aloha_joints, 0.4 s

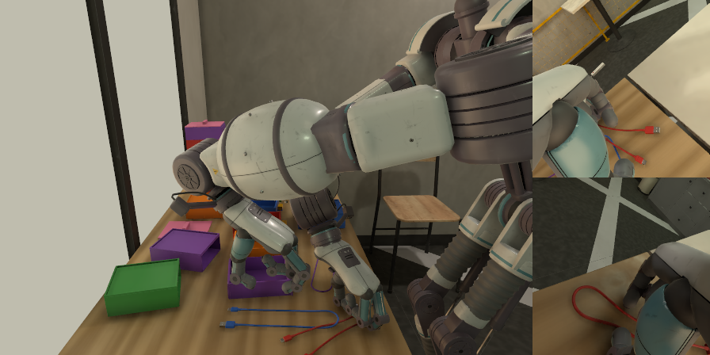R joints 79 -1 -92 83 84 -55 -43, 433 363 0, -2 1 -100, -51 86 2, 15, tips 24 34 132, 26 85 134, 9 54 91. L joints 100 55 -97 88 97 -110 -159, 608 426 122, -2 2 -100, 97 -25 -2, 29, tips 24 -24 133, 24 -92 135, 9 -54 93. Torso joints 499. Base. Camera 591 970 509, 3 -95 -31, -100 -2 -3
[1.740, 0.959, -1.693, 1.537, 1.690, -1.928, -2.778, 0.24, 0.024, -0.024, 0.133, 0.024, -0.092, 0.135, 0.009, -0.054, 0.093, 1.375, -0.026, -1.612, 1.451, 1.468, -0.966, -0.750, 0.13, 0.024, 0.034, 0.132, 0.026, 0.085, 0.134, 0.009, 0.054, 0.091, 0.499, 0.000, 0.000, 0.000]

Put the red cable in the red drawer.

[1.739, 0.959, -1.693, 1.537, 1.690, -1.927, -2.778, 0.24, 0.024, -0.024, 0.134, 0.024, -0.092, 0.135, 0.009, -0.054, 0.093, 1.375, -0.026, -1.612, 1.451, 1.467, -0.966, -0.750, 0.13, 0.025, 0.032, 0.133, 0.026, 0.085, 0.134, 0.009, 0.054, 0.093, 0.499, 0.000, 0.000, 0.000]
